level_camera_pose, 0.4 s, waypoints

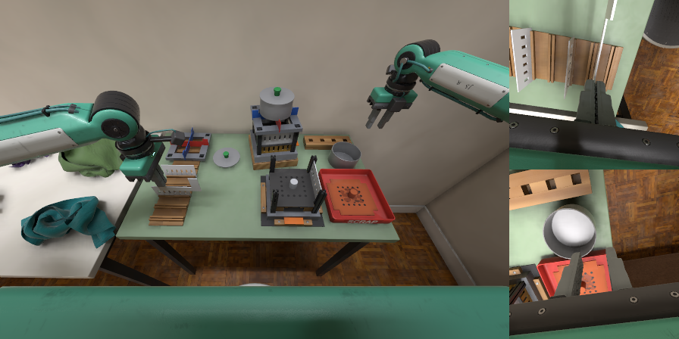R 413 390 525, 0 100 1, 100 0 -1, 30. L -257 411 300, 0 100 1, -2 1 -100, 1. Base. Head 0 50. Camera 575, 0 77 64, 100 0 0
R603598381500600501600500499030 L436603325500600501498501400001 B500500500 E500500

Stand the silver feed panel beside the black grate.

L472594322500600500498500400000
